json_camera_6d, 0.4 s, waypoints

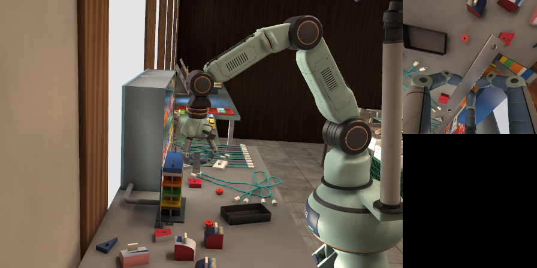R -21 92 1205, -6 97 24, -100 -6 -2, 25, tips 0 -23 133, 15 11 132, -16 11 131. Base. Camera 577, 7 -97 -25
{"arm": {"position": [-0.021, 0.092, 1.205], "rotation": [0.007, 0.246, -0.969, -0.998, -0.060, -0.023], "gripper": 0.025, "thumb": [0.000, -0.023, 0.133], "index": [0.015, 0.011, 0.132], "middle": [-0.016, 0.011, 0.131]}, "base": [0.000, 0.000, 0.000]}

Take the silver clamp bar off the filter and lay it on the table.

{"arm": {"position": [0.076, 0.194, 1.155], "rotation": [0.008, 0.243, -0.970, -0.998, -0.056, -0.022], "gripper": 0.010, "thumb": [0.000, -0.018, 0.130], "index": [0.014, 0.006, 0.130], "middle": [-0.015, 0.007, 0.130]}, "base": [0.000, 0.000, 0.000]}
